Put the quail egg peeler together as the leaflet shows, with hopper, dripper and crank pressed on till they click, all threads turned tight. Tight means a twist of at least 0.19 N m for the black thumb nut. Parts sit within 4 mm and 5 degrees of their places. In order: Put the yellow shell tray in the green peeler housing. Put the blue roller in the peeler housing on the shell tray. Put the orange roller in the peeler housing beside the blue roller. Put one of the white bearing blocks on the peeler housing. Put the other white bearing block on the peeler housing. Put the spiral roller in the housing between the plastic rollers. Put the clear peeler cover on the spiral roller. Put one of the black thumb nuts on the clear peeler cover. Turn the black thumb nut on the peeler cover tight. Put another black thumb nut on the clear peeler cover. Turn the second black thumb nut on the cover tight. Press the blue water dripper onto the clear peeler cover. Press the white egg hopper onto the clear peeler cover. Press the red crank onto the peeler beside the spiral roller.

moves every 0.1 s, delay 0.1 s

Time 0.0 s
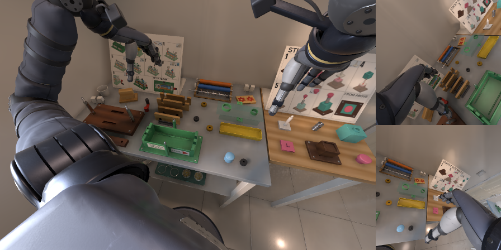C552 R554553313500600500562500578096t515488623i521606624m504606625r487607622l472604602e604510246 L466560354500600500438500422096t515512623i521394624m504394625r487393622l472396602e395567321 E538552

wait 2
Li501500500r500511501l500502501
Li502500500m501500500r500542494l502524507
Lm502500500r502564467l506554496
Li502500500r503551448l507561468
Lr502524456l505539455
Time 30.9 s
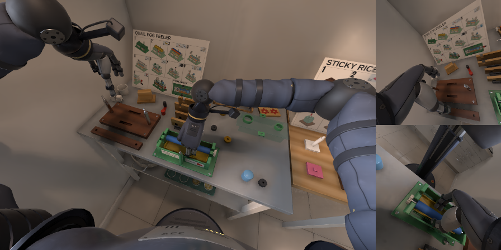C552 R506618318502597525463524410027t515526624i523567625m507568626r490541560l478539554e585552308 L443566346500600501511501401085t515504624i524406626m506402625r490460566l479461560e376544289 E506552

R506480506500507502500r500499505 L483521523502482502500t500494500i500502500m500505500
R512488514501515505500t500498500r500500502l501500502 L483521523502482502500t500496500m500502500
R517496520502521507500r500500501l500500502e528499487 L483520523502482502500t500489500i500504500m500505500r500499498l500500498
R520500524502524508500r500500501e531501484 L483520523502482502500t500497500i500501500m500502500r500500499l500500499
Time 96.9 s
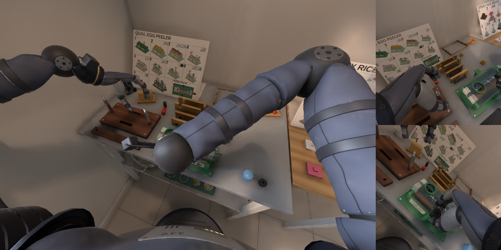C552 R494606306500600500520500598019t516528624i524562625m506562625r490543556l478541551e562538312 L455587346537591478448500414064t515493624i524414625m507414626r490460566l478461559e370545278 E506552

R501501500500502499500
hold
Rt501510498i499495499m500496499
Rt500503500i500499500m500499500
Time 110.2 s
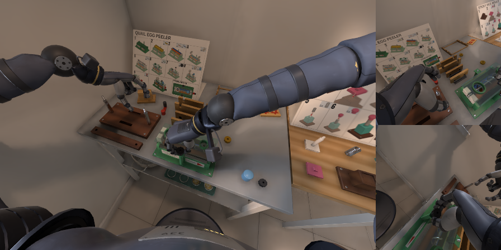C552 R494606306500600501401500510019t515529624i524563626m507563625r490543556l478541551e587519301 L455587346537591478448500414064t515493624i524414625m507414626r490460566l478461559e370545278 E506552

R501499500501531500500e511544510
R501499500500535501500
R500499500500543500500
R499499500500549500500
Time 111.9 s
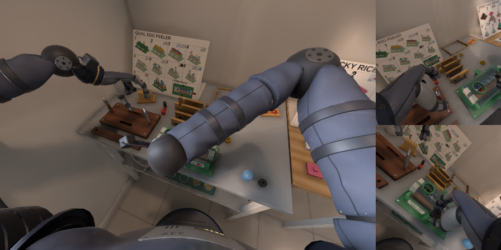C552 R494606306501600501523499597021t514527625i524564626m507564625r490543556l478541551e558539313 L455587346537591478448500414064t515493624i524414625m507414626r490460566l478461559e370545278 E506552

R500500500499474500500t500495500i500507500m500506500r500499501l500500501e524491497
R501500500500456500500t500496500m500506500r500498504l500499503
R502500499500447500500t501498500m500503500r500499503l501497504e554490489
R502500499500445500500r500498506l501498505
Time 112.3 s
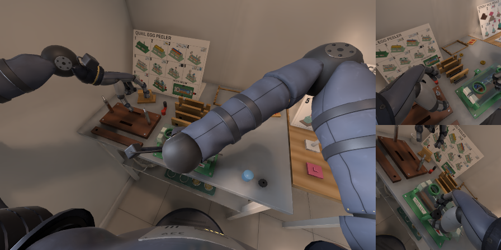C552 R494606306501600500488500599032t514523625i524570626m507570625r490542557l478541552e568536311 L455587346537590478448500414064t515493624i524414625m507414626r490460566l478461559e370545278 E506552

R501499499500446500500r500499504e553494483
R500500499500450500500r500500504
R500500500500458501500r500500503l500500502e525487486
R500500500499465501500e510476488
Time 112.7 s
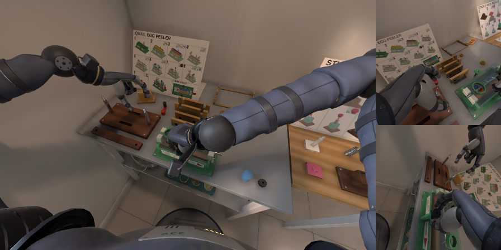C552 R494606306502600501422501562034t515522625i524571626m507571625r490541563l479539557e588533305 L455587346537591478448500414064t515493624i524414625m507414626r490460566l478461559e369545278 E506552

R500499500499468500500r500500502l500500502
R500499500499470500500r500500502
R500499501500473501500e503502500
R500500501500475501500e511530505
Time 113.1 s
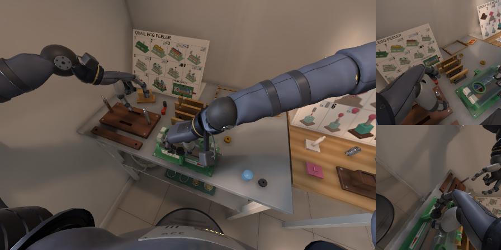C552 R494606306501600501402501518034t515522625i524571626m507571625r490541566l478539559e589523301 L455587346537591478448500414064t515493624i524414625m507414626r490460566l478461559e370545278 E506552

R501501501500474500500e511547508
R501501500500469500500e508556508
R500500500500461500500e494555510
R500500500499453500500
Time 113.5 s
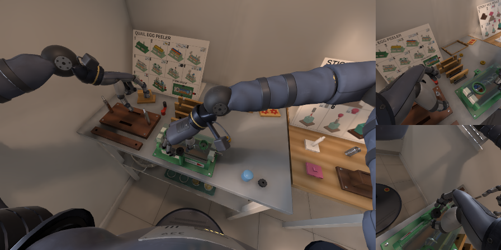C552 R494606306500600501402500478034t515522625i524571626m507571625r490541566l478539559e593540304 L455587346536591478448500414064t515493624i524414625m507414626r490460566l478461559e369545278 E506552

R499500500500448500500
R499500500500446500500e458511515
R499500500500446499500
R499500500501446499500
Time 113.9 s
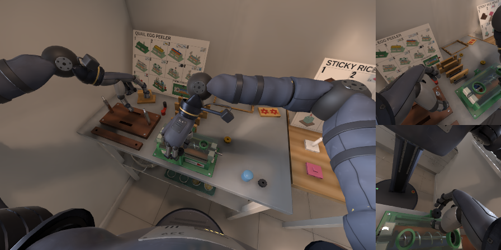C552 R494606306499600500443499418034t515522625i524571626m507571625r490541566l478539559e581553309 L455587346536591478448500414064t515493624i524414625m507414626r490460566l478461559e370545278 E506552

R500500500501446499500e449491509
R500500500501445499500
R500500500501445499500e455490503
R500501500501446499500
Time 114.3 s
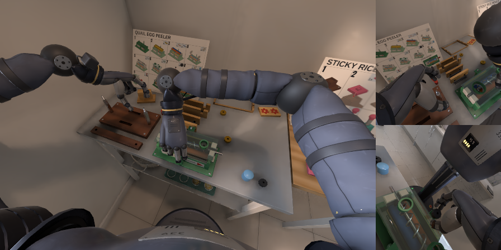C552 R494605306499600499520499402034t515522625i524571626m507571625r490541566l478539559e561552313 L455586346536591478448500414064t515493624i524414625m507414626r490460566l478461559e370545278 E506552

R500501501502446499500e466488498
R500500501502446499500
R500499501502446499500e479483497
R500499500501452499500t500506500i500493500m500495500e485480497
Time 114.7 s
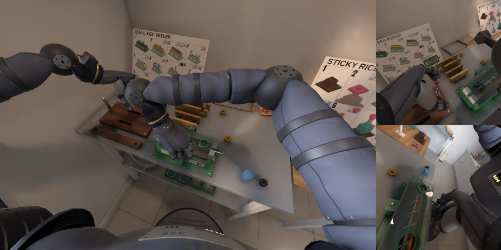C552 R494605306499600499584500446034t515522625i524571626m507571625r490541566l478539559e547547313 L455586346537591478448500414064t515493624i524414625m507414626r490460566l478461559e370545278 E506552

R501500500501472499500
Rt500506500i500493500m500495500
Ri500493500m500495500
Rt500500499i500493500m500495500
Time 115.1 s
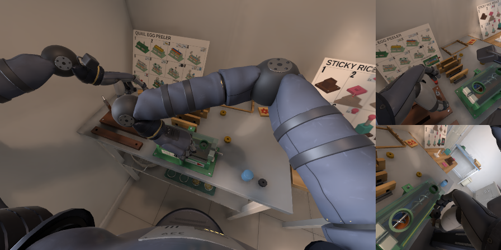C552 R494606306501600500599499488024t515527625i524565626m507566625r490541566l478539559e543543312 L455587346537591478448500414064t515493624i524414625m507414626r490460566l478461559e370545278 E506552

R500500500t500503499i500497499m500499499
R500500500500506500500t501509498i499496498m500498498r500500499
R499501500500526500500t501515497i498494498m499496498r500500497l501501498
R499500500500545501500t502517496i498492498m499494498e511507502
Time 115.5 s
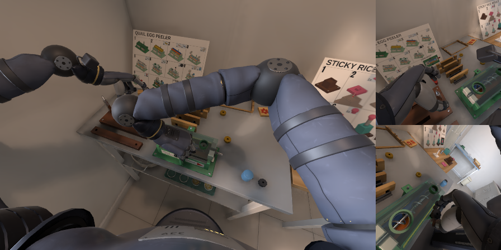C552 R494606306501600500599499484021t515527625i524562626m507564625r490541566l478539559e543544312 L455587346537591478448500414064t515493624i524414625m507414626r490460566l478461559e370545278 E506552

R500500500500553501500i498491497r500500497l501501497
R501500500500554500500m500493498r500500497
R501500500500554500500l500500498e532506502
R500500500500554500500r500500497l500500498
